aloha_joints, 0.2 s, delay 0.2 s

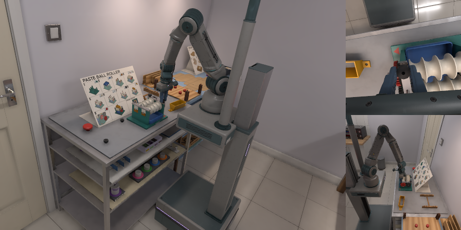R joints -61 31 -54 140 54 31 147, 371 79 148, 0 0 -100, 8 100 0, 24. Torso joints 595. Base. Camera -427 1211 804, 47 -74 -48, -80 -58 12
[-1.072, 0.548, -0.939, 2.446, 0.940, 0.546, 2.568, 0.22, 0.595, 0.000, 0.000, 0.000]

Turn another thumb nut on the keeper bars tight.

[-1.073, 0.549, -0.940, 2.445, 0.942, 0.548, 2.577, 0.32, 0.595, 0.000, 0.000, 0.000]
